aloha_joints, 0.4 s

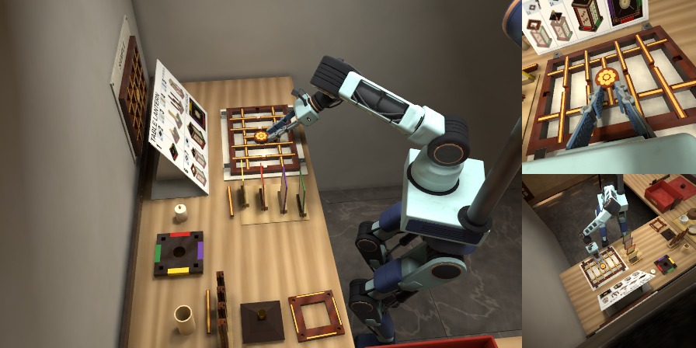R joints 0 66 -51 113 120 80 41, 563 -213 37, 72 27 -64, 34 -94 -1, 26. Torso joints 369. Base. Camera 299 983 1173, 17 -65 -74, -97 -25 0
[-0.001, 1.146, -0.890, 1.964, 2.098, 1.399, 0.713, 0.19, 0.369, 0.000, 0.000, 0.000]

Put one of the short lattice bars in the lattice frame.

[-0.081, 1.042, -0.955, 2.013, 2.052, 1.347, 0.803, 0.16, 0.368, 0.000, 0.000, 0.000]
